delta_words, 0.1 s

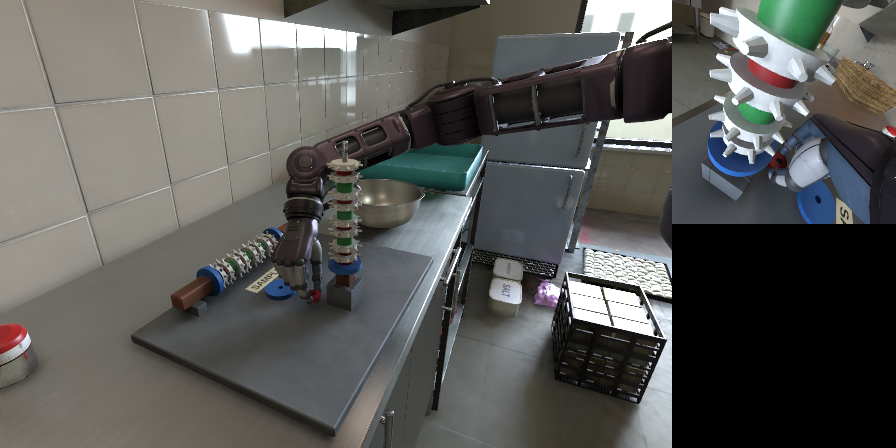R -40 334 499, 22 97 -10, -42 0 -91, 9, tips 12 24 104, 13 54 105, 5 37 58, -8 34 52, -17 33 47. Base. Camera 372, 0 40 92, 100 1 0

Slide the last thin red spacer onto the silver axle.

R left 5 up 26 away 12 cw 7 close 9t502508498i501494499m500500498r500500499l500500499 B500500500
